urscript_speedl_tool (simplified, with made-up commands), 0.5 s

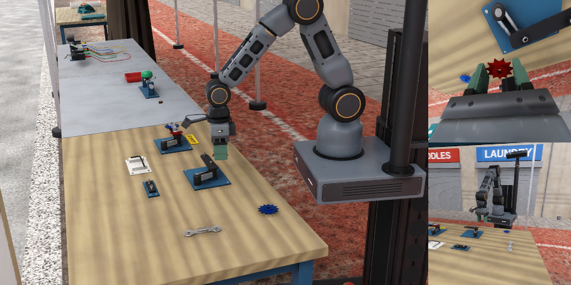R -5 583 1369, 0 100 -1, -5 1 100, 47. Base. Camera 698, -1 37 93, 100 4 0

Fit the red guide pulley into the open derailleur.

speedl(in_tool([0.046, 0.095, 0.051, 0.00, 0.00, 0.00]), a=5)
rq_move(153)
set_base([0.000, 0.000, 0.000])
